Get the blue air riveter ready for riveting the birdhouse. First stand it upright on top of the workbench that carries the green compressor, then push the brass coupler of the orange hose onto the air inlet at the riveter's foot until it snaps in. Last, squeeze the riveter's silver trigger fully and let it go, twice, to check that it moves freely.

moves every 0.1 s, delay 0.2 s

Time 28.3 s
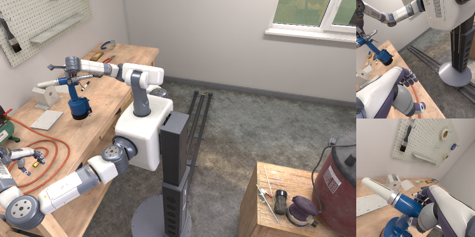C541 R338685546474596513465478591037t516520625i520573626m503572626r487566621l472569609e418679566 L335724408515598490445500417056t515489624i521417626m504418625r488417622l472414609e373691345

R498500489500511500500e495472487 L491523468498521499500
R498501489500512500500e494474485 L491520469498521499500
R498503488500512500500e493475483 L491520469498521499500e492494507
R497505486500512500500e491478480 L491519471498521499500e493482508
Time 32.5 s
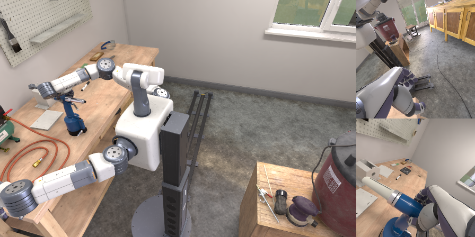C541 R331707531487596526519477595039t516520625i520574626m504573626r487567621l472569609e403659536 L321749369500596472400500502056t515489624i521417626m504418625r488417622l472414609e366684355

Rt499484499i500517499m500514499r500514501l500519499
R500498499t499488499i500514499m500514499r500514501
R501490498t499493500i500506500m500508500r500512500e502489495
R502480496t499500500e504481491
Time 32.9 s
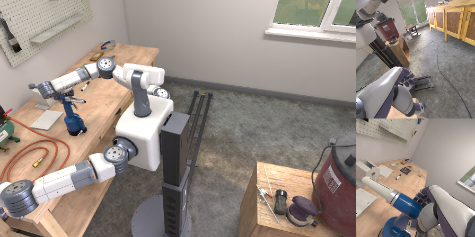C541 R331706531487596526519477595062t516508624i520586626m504583626r487579622l472584609e403658536 L321749369500596472400500502056t515489624i521417626m504418625r488417622l472414609e366684355

R503471494e507474487
R504469495t500501500e507477489
R505468500
R505472506i501500500
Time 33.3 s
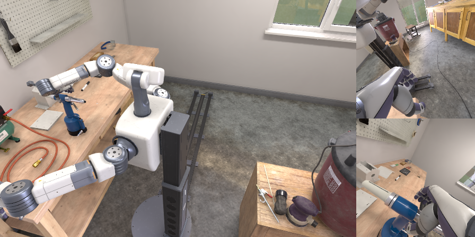C541 R332698529487596526519477595068t514506624i520588626m504588626r487588622l472590608e406650532 L321749369500596472400500502056t515489624i521417626m504418625r488417622l472414609e366684355

R505480512
R504487513
R503495509
hold
